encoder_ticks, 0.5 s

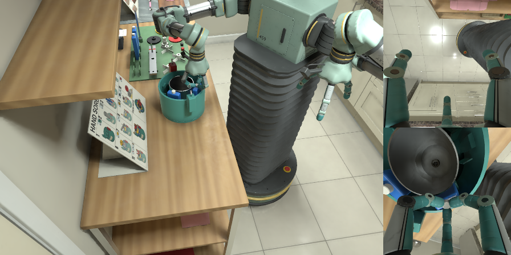R joints 81 30 -76 119 -139 129 72, 411 -105 1020, -1 -1 -100, -86 50 0, 11, tips 0 -15 131, 12 6 130, -11 6 129. L joints 100 74 -57 133 -127 160 -92, 276 347 1188, 0 0 -100, 1 -100 0, 142, tips 0 82 147, 71 -41 147, -71 -41 147. Torso joints 421. Base. Camera 978 598 1780, -40 -53 -75, -78 62 -3
2969,2388,1186,3401,471,3518,2862,11,0,-15,131,12,6,130,-11,6,129,3188,2887,1396,3564,604,3873,1004,142,0,82,147,71,-41,147,-71,-41,147,421,0,0,2048

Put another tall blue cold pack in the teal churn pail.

2970,2387,1186,3402,473,3520,2863,18,0,-18,131,15,8,130,-14,8,129,3189,2886,1395,3564,603,3874,1004,142,0,82,147,71,-41,147,-71,-41,147,421,0,0,2048
